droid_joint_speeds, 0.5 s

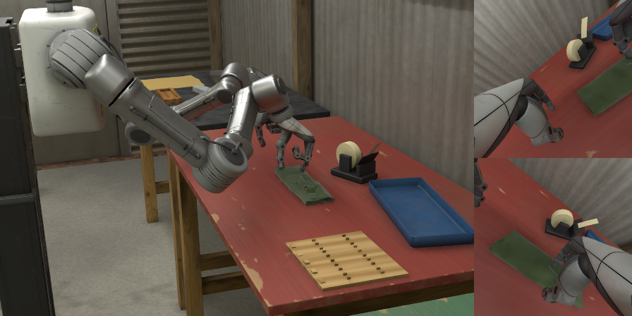R joints 44 16 -48 97 22 -97 62, 634 -18 67, -21 0 -98, 98 -2 -21, 28, tips 13 19 134, 16 81 136, 7 47 80, -11 43 71. L joints 25 23 -25 110 14 -87 33, 645 203 74, 0 0 -100, -100 7 0, 24, tips 14 -22 134, 16 -79 135, 7 -47 80, -11 -44 71. Torso joints 750. Base. Camera 49 -1749 680, 23 92 -31, 97 -25 -4

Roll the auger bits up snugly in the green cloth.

[-0.02, -0.04, -0.01, -0.10, 0.08, 0.03, -0.05, 0.72, 0.000, 0.000, 0.000, 0.000, 0.000, 0.000, 0.000, 0.000, 0.000, 0.000, 0.000, 0.000, 0.00, 0.00, 0.00, 0.00, 0.00, 0.00, 0.00, 0.77, 0.000, 0.000, 0.000, 0.000, 0.000, 0.000, 0.000, 0.000, 0.000, 0.000, 0.000, 0.000, 0.001, 0.000, 0.000, 0.000]
